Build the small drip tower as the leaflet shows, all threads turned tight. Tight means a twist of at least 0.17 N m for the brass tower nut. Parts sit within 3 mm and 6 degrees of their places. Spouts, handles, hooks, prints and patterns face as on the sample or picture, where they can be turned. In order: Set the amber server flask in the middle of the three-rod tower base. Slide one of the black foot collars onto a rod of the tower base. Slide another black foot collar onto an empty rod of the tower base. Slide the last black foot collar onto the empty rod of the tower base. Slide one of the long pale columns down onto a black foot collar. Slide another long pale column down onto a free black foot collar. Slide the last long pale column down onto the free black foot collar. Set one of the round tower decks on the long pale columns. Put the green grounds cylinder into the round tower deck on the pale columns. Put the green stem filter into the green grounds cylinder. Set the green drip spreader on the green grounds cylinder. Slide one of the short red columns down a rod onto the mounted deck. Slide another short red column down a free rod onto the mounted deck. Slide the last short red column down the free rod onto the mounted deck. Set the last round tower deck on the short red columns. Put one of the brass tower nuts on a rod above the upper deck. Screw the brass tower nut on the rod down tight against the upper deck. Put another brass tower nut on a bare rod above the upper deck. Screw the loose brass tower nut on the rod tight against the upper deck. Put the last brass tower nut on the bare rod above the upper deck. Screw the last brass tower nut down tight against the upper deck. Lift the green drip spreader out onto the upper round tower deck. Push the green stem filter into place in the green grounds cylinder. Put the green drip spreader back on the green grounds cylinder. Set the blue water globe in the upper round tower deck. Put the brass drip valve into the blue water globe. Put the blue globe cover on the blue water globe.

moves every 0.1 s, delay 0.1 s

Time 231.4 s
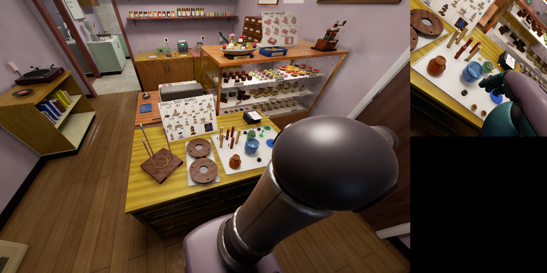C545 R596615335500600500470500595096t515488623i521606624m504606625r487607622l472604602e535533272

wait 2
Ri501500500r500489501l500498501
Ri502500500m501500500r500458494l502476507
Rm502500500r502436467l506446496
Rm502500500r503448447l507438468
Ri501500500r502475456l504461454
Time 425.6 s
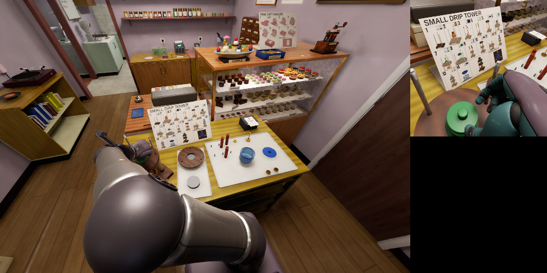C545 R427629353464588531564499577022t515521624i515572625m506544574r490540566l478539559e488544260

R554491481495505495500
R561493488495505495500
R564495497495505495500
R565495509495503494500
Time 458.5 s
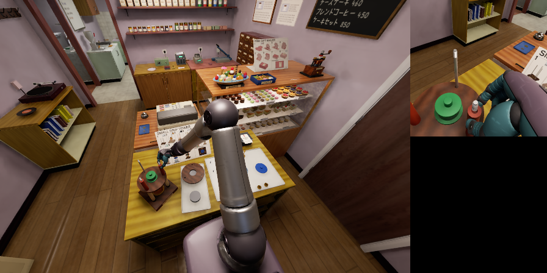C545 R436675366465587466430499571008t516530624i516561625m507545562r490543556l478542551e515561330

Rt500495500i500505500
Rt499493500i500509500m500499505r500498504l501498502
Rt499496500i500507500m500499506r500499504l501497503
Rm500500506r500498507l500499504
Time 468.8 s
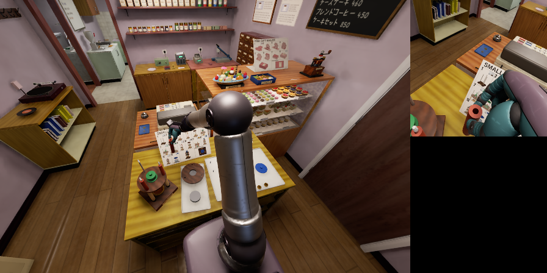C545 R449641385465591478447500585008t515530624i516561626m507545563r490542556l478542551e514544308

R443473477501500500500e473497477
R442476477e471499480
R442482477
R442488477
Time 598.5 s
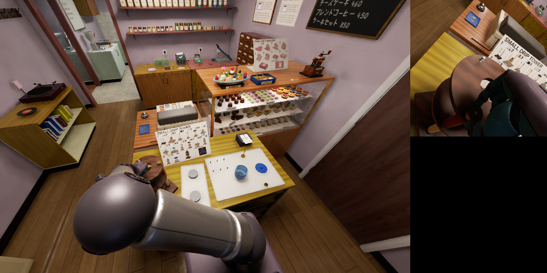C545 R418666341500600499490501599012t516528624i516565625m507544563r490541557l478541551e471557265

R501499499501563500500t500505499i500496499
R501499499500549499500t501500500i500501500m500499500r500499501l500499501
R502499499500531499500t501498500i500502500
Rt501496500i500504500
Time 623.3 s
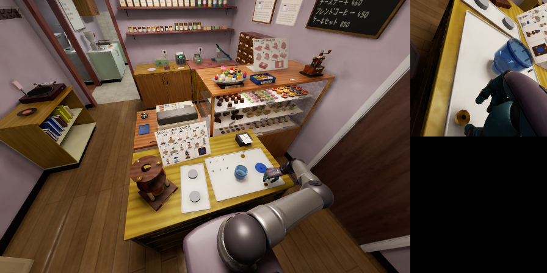C545 R615730368500600500400500509021t515522624i515572625m506543574r490541566l479539560e608633303

R499499499
R499500499
R499504499
R499509499
R499515499
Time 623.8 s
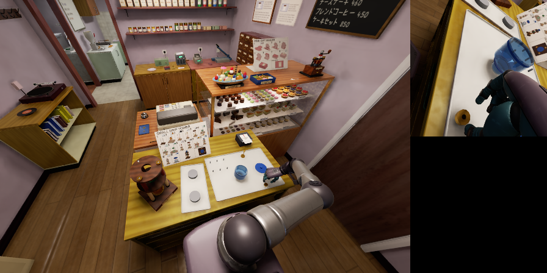C545 R615731368500600500400500510021t515522624i515572625m506543574r490541566l479539560e608633303

R499519499
R499520499
R498520499
R499515499
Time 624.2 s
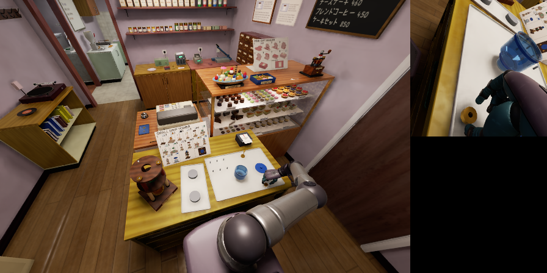C545 R615738368500600500400500510021t515522624i515572625m506543574r490541566l479539560e606638305

R499511499
hold
hold
hold
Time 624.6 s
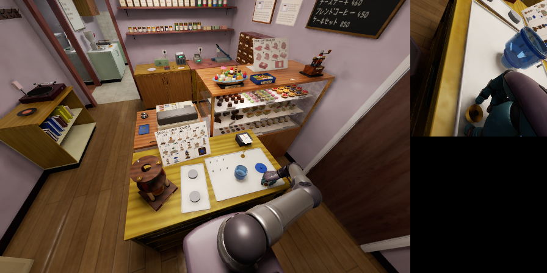C545 R615741368500600500400500509021t515522624i515572625m506543574r490541566l479539560e605642307

Rt500504500i500495500
hold
Rt500504500i500495500
Rt500504500i500495500
Rt500504500i500495500
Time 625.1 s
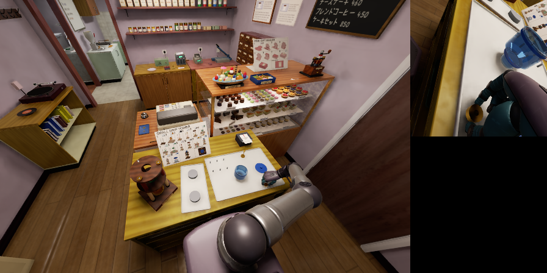C545 R615741368500600500400500510015t515526624i515568626m506543574r490541566l479539560e605642307

Rt500499500i500499500
Rt500505499i500494498m500500499l500500499
Rt501511497i501489496m500500497r500500497l500500497
Rt501515496i502486496
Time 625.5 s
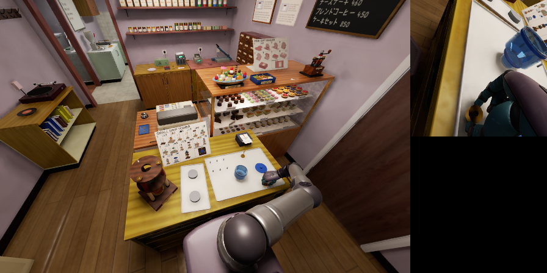C545 R615741368500600500400500510014t515526625i515566626m506543574r490541566l479539559e605642307

R499495499m500500497r500500497
R498488499t501515496m500500497r500500497l501501498
R494479499500499500500m500500497l501501498e508483490
R488472499501498500500m500500497r500500497l501501498
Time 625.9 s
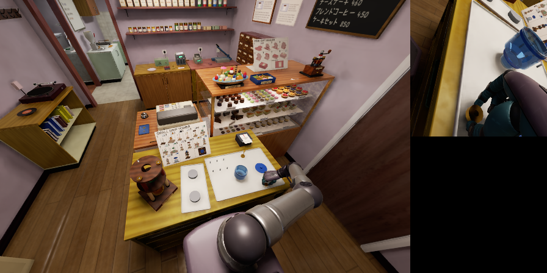C545 R615739368500600500400500510011t515528624i515565625m507543570r490541562l479540556e606639305

R478465499501497500500m500500497r500501497l500500498
R468461499502497500500
R457459498502497500500t502514496m500500497r500501497l500500498
R449459498502497500500
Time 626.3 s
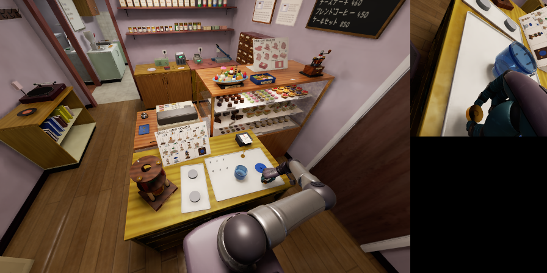C545 R609730368500600501400500507011t514528624i515565625m507543567r490541559l479540554e609630301

R444461498e505460487
R441463498501498500500i502486496m500501498r500501498l500501499e502464491
R439465498501498501500e500467493
R438466498502498501500e498469497
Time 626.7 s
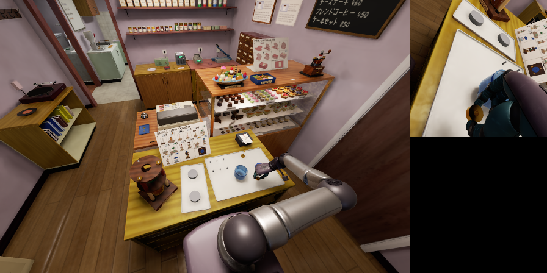C545 R591717368501600503400501504011t515528624i515565625m507544564r490542557l478541552e612616297

R438468498e496470500
R438469498502499500500e494471503
R438469498
R437469498501499500500
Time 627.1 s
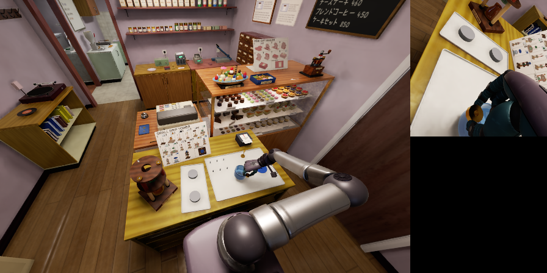C545 R571706368500600505400500502012t515528624i516565625m507544563r490542556l478541551e611605296

R438470498
R437470499501499501500
R437470498
R437471498
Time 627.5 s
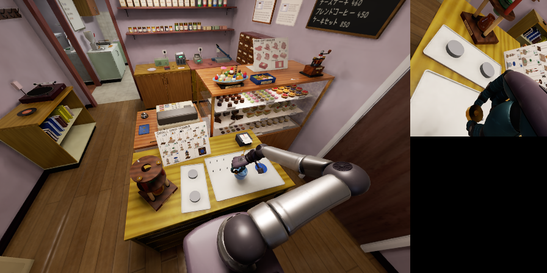C545 R547694368500600506400500501012t515528624i516565625m507544563r490542556l478541551e605593302

R437471498
R437472498
R436472498501499500500
R436472498t503513497
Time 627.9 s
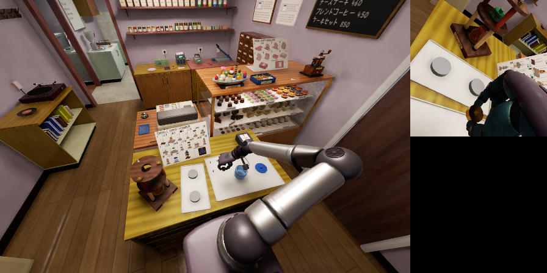C545 R529686368500600506400500501012t515528624i516565625m507544563r490542556l478541551e599586308

R436472498
R437472498500499501500
R437473498
R437473498500498501500
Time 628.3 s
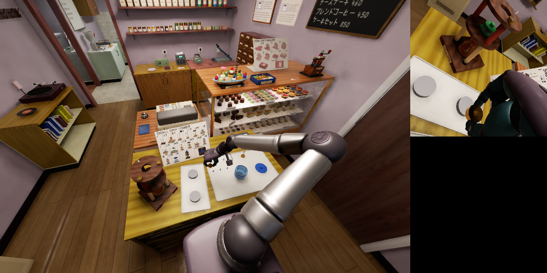C545 R507677368500600507400500500012t516528624i516565625m507544563r490542556l478541551e588577316

R436473499500498500500
R436473499500497500500
R436475498500497500500
R436475499500497500500e457491521
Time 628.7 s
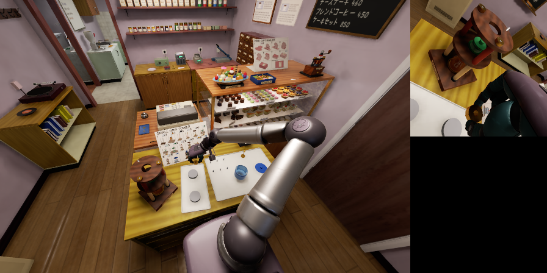C545 R483667367500600506400500497012t516528624i516565625m507544563r490542556l478541551e571569326

R436476499499496500500e457494521
R436476499499495501500
R435478499499495501500
R435479499499494501500
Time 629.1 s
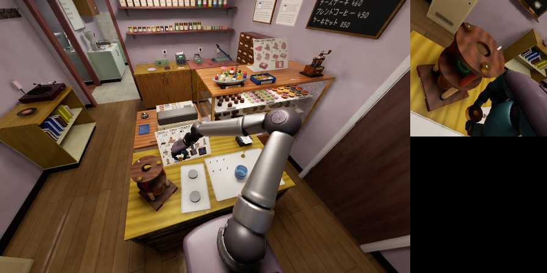C545 R464660368500600505400500493012t516528624i516565625m507544563r490542556l478541551e560568331

R435480500499493500500
R435481500499492500500
R434483500499492500500t500514496
R434486500499491500500
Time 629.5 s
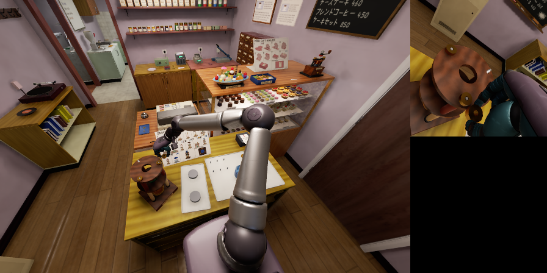C545 R442654368500600504401500485012t516528624i516565625m507544563r490542556l478541551e543569337

R435491500499490500500
R437497500499490500500
R443505500499490500500
R452512500499490500500
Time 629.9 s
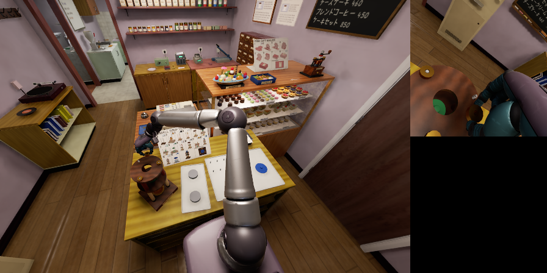C545 R420650368500600502403500474012t515528624i516565625m507544563r490542556l478541551e524575343

R466518500499492500500
R479520500499494500500
R490518500499496500500
R496514500
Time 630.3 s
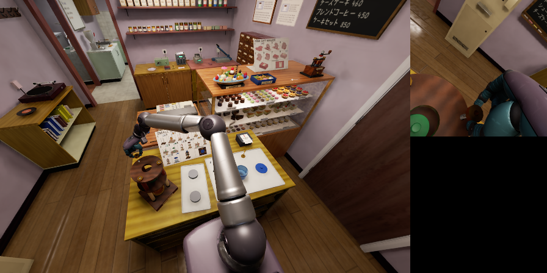C545 R406655368500600500407500464012t515528624i516565625m507544563r490542556l478541551e510586345

R500508499
R501503499
hold
hold
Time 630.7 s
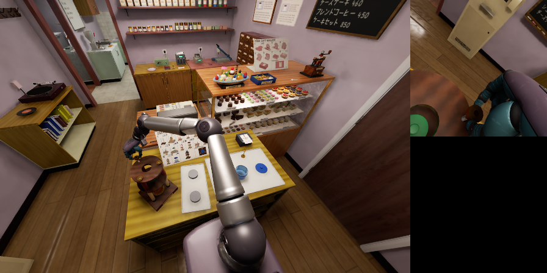C545 R404659368500600499407500463012t515528624i516565625m507544563r490542556l478541551e507589346

R502501499
R502502499t503514496
R502505499
R502506500
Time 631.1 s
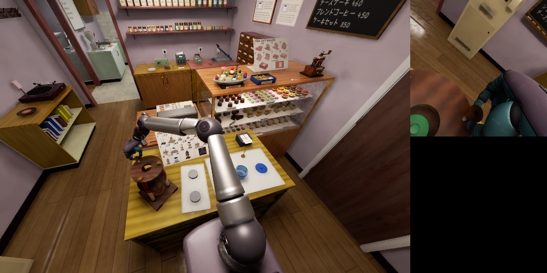C545 R404660368500600499407500463012t515528624i516565625m507544563r490542556l478541551e507589346

R502508500
R502509499
R502508499
R502507499
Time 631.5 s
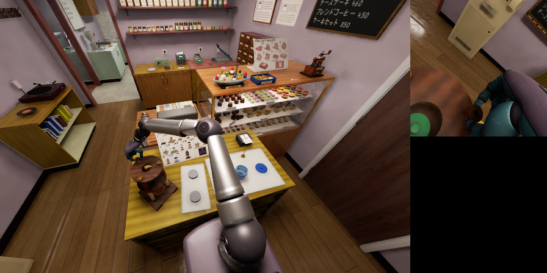C545 R405663368500600499407500463012t516528624i516565625m507544563r490542556l478541551e507590347

R501505499
R501503499501501501500
R501501499501510501500
R501500499501522500500t501514496
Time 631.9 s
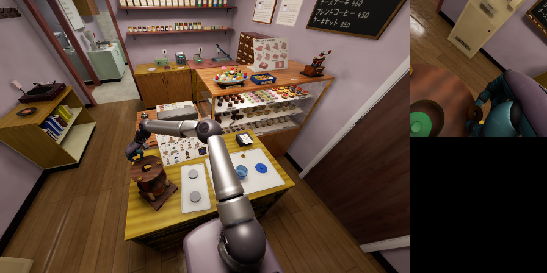C545 R404665368500600500407500463012t516527624i516564625m507544563r490542556l478541551e507591347

R501500499500540499500
R501501498500553499500
R501501498500558500500
R502501499501555501500
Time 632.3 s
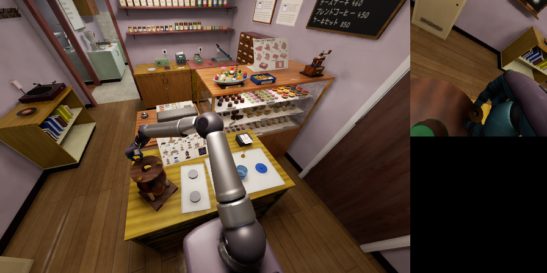C545 R404665368501600500400501508012t515527624i516564625m507544563r490542556l478541551e507579341

R502500499501551501500
R502500499501548500500
R501500499500548500500
R501499500500549500500
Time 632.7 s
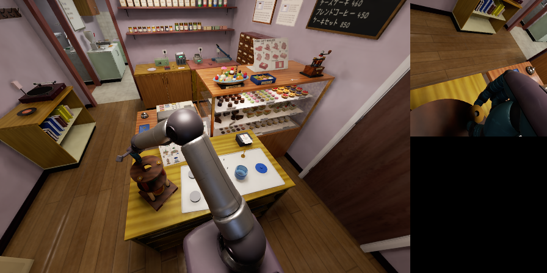C545 R405666369500600499427501568012t514528624i516564625m507544563r490542556l478541551e484560312

R501499500501555500500e437515424
R501499499501562499500
R501499499502568499500
R500498499501571499500
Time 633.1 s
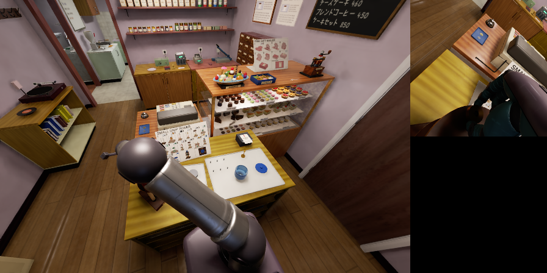C545 R405665369499600498476502597012t515527624i516564625m507544563r490542556l478541551e470563294

R500499499501572499500
R500499498501570499500t503512497i501491497
R500499498500560498500t502505499i500497499
R500499497500546498500t501499500i500501500
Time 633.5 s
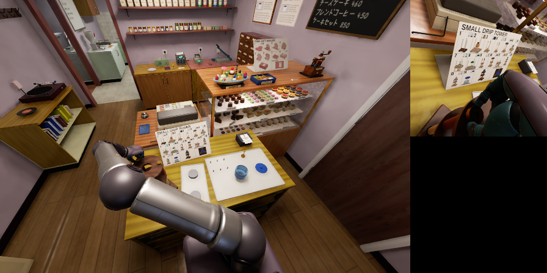C545 R405665370499600500555500583012t513527624i515564625m507544563r490542556l478541551e455580287

R501499497499528499500t501497500i500503500
R502499497499514499500t501495500i501504500
hold
Rt500498500
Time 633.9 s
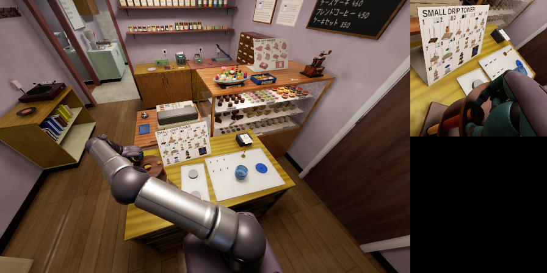C545 R405665369500600500579500561018t514523624i516568625m507544563r490542556l478541551e452593294

R502500498500500500500i499502500m500499505r500500503l500499502
Ri499502500m500500506r500499503l501498506
Rt501500500m500501507r500498507
Rm500500506r500499504l500499502
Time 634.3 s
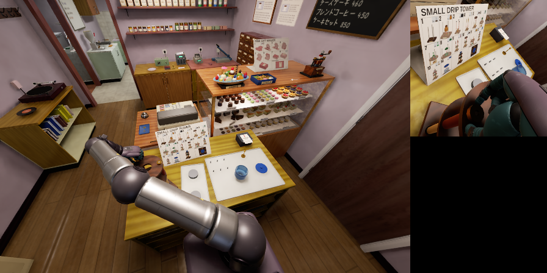C545 R405665369500600500580500560020t514522624i515571625m507544569r490541560l479539556e452594295

R502498499500494500500m499499505l500500502
R502498500500481500500m499500502r500500502l500500502
R502497500500465500500m500500502
R502497500500448500500m500500501r500500502
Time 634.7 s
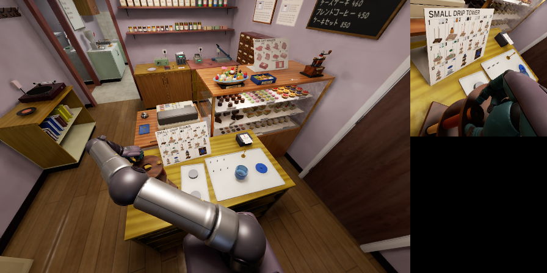C545 R405665369500600500572500569020t515522624i515571625m506544573r490541563l478539558e452591293

R502497499500437501500r500500502l501500501
R502498499500430501500
R502499498500429501500
R502500498501431500500r500500501
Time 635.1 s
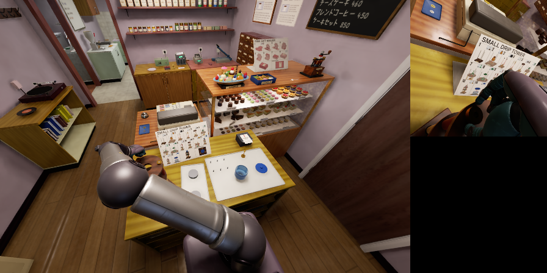C545 R405665370500600499509501600020t515522624i515571625m506543574r490541565l479539559e459573286

R502499498501435501500
R502499498501441501500
R501497499500447502500
R501496500500450501500
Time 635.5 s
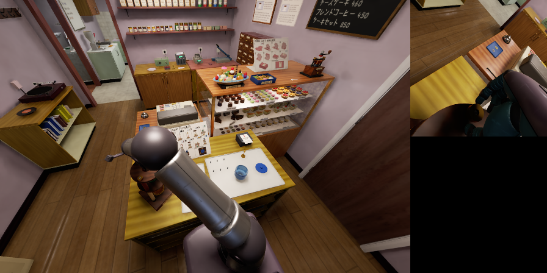C545 R405666368502600499439502579020t515522624i515571625m506543574r490541566l479539559e475560300

R501496500500452501500
R501496501500452502500
R501496501499450502500t500504500i500496500e557548573
R501496502499443502500
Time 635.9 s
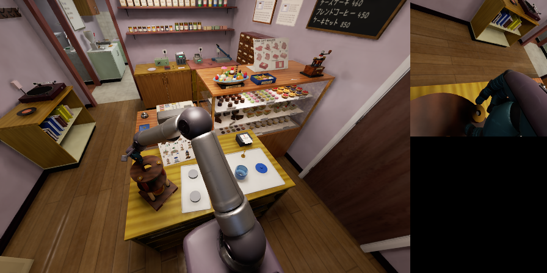C545 R405665368502600500406502535020t515522624i515571625m506543574r490541566l479539559e496564326

R502496502499438502500i500495500
R503498502499442502500t500503500i500495500
R504499502499457502500t500498500i500495500
R503499501499488501500i500495500
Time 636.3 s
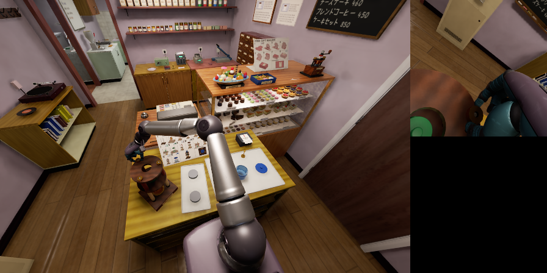C545 R404665368501600501405501469014t515526624i515566625m506543574r490541566l479539559e507585344

R503499500499518500500t500501500i500497499
R503499499499546500500t500507499i501494498m500500499r500500499l500500499
R503500499500559500500t500512498i501490497m500500497r500500497l500500497
R503500500500560501500t501511498
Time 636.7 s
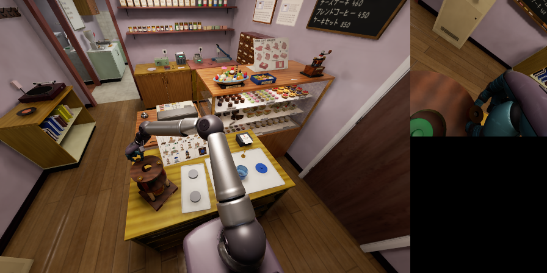C545 R405665368501600500401501489013t515526624i515565625m506543573r490541565l479539559e508584344

R503500500501555501500i502488497m500500497r500500497
R503500501500551501500m500500497r500500497l501501498
R503499501500549500500i502488497m500500497l501501498e437469423
R503499501500548500500t502508498m500500497r500500497l501501498
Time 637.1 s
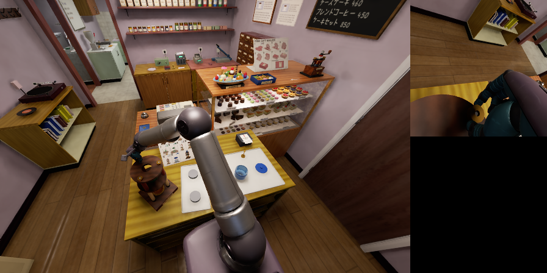C545 R405665368500600499414501550011t514528624i516565625m506544569r490541561l479540556e496564325

R503499501501550500500m500500497l500500498
R503499501501555499500m500500497r499500497l500500498e435513421
R502498500501561499500
R502498500501567499500m500500497r500501498l500501498
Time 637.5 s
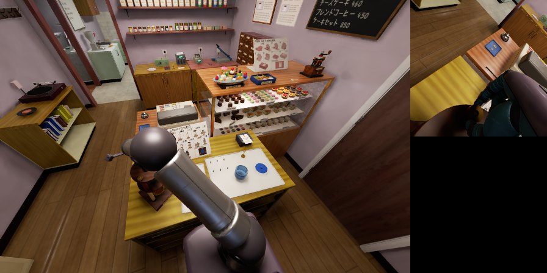C545 R405666369500600498456502590011t516528624i516565625m506544566r490540559l479540553e475560300

R502498499502570499500
R502498499502571499500
R502498498501569499500t499508499i500492498m500501499
R502499498501562499500t500503499i500498499m500500501
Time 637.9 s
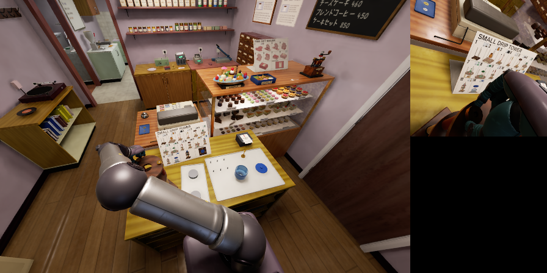C545 R406665369500600500535501594012t516526624i516563625m506544563r491541557l479541552e458575285

R502499498500548499500t501499500i500501500
R502499498500518499500t501497500i501504500
R502498498499487500500t501496500i501504500
R502497499499459500500
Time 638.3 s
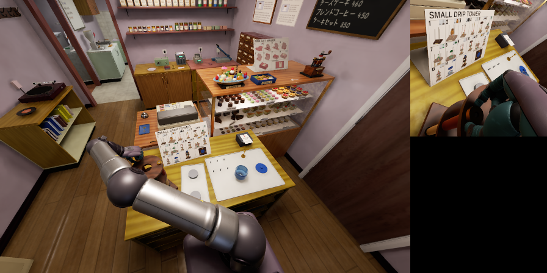C545 R406665369501600500574499568016t516524624i516566625m506544564r491541557l479541552e452591291

R502496499500442500500t500499500i500504500m500500502r500499502l500499502
R502497499500432500500t499500500i499503500m500500506r500498503l500499504e531442488
R501499499500429501500m500500506r500499506l500499503
R501500499500430501500i499501500m500500506r500500504l500499505
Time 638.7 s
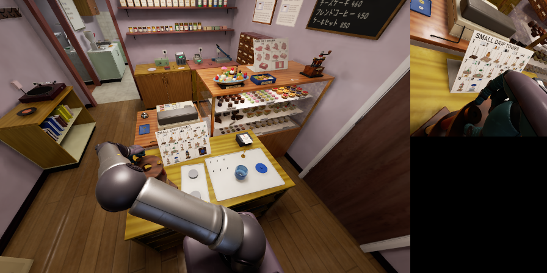C545 R406665370501600499518501598020t516522624i516571625m506543568r491540559l478540554e458575285

R501500498500432501500m500500504
R501499498501438501500r500500502l500499504
R501497498501444502500m500500502
R500496499501449502500r499500502
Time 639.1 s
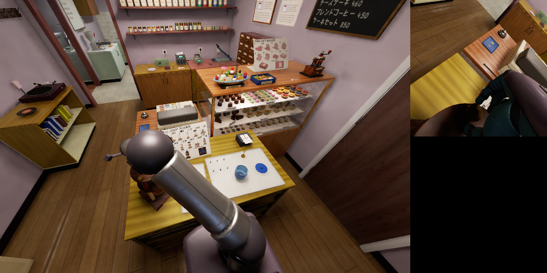C545 R406666369502600499439502579020t516522624i515571625m506543573r491540564l478539559e478560304

R500496499500451502500r499500502
R500496500500451502500e565528580
R500495501500451502500t500503500i500497500e560542575
R500495501500445502500t500505500i500495500e551558570
